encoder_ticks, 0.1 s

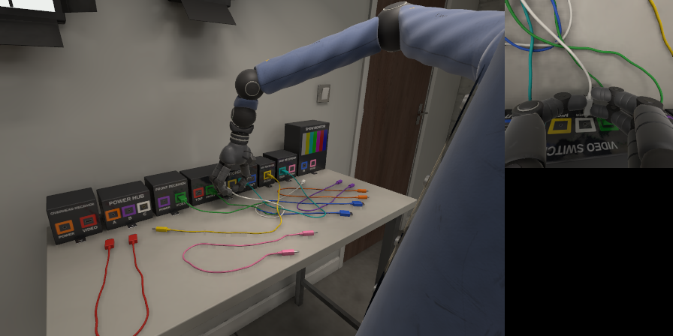R joints 110 37 -122 102 -56 11 62, 810 -180 43, 9 17 -98, -6 98 17, 4, tips 0 -14 157, 15 12 159, -15 12 160. Torso joints 659. Base. Camera 82 250 423, 77 -55 -33, -58 -81 0
3305,2469,657,3211,1408,2175,2756,4,0,-14,157,15,12,159,-15,12,160,659,0,0,2048

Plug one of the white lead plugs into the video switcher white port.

3297,2479,663,3207,1430,2157,2741,0,0,-2,150,15,2,153,-15,0,153,659,0,0,2048
